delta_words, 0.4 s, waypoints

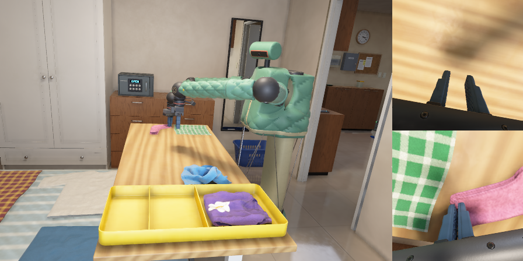R -164 530 1938, -6 100 -4, -78 -7 -62, 4. L -77 408 1485, 0 100 -1, 15 -1 -99, 26. Base. Camera 546, 2 28 96, 100 -7 0

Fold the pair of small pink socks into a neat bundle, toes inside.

R left 3 down 2 near 2 tipaway 0 open 2 L right 0 tipaway 0 B500501500
